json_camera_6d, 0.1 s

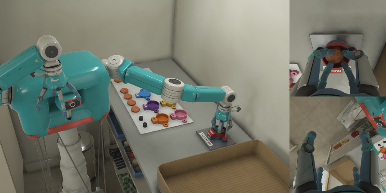R -309 23 1102, 0 84 54, 88 -25 40, 126, tips 0 -73 123, 72 0 123, 0 72 123, -72 0 123. L 397 170 1599, -1 84 54, 90 24 -35, 34, tips 0 23 123, 24 0 124, 0 -25 124, -22 0 123. Base. Camera 1925, 0 -84 -54
{"right": {"position": [-0.309, 0.023, 1.102], "rotation": [-0.472, -0.477, 0.742, 0.882, -0.250, 0.400], "gripper": 0.126, "thumb": [0.000, -0.073, 0.123], "index": [0.072, 0.000, 0.123], "middle": [0.000, 0.072, 0.123], "ring": [-0.072, 0.000, 0.123]}, "left": {"position": [0.397, 0.170, 1.599], "rotation": [0.427, -0.486, 0.763, 0.904, 0.239, -0.354], "gripper": 0.034, "thumb": [0.000, 0.023, 0.123], "index": [0.024, 0.000, 0.124], "middle": [0.000, -0.025, 0.124], "ring": [-0.022, 0.000, 0.123]}, "base": [0.000, 0.000, 0.000]}

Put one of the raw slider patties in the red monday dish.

{"right": {"position": [-0.309, 0.023, 1.102], "rotation": [-0.472, -0.476, 0.742, 0.882, -0.250, 0.400], "gripper": 0.126, "thumb": [0.000, -0.073, 0.123], "index": [0.072, 0.000, 0.123], "middle": [0.000, 0.072, 0.123], "ring": [-0.072, 0.000, 0.123]}, "left": {"position": [0.398, 0.167, 1.598], "rotation": [0.427, -0.485, 0.763, 0.904, 0.238, -0.354], "gripper": 0.056, "thumb": [0.000, 0.032, 0.123], "index": [0.037, 0.000, 0.124], "middle": [0.000, -0.036, 0.124], "ring": [-0.033, 0.000, 0.123]}, "base": [0.000, 0.000, 0.000]}
